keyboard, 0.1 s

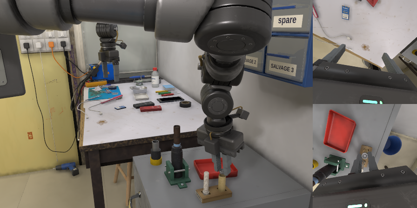R 167 378 626, 15 98 15, 69 1 -73, 18. L -213 222 1170, 0 100 0, 55 0 -83, 110. Base. Camera 460, -1 29 96, 100 3 0

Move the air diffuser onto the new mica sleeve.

R> f2 w1 x3
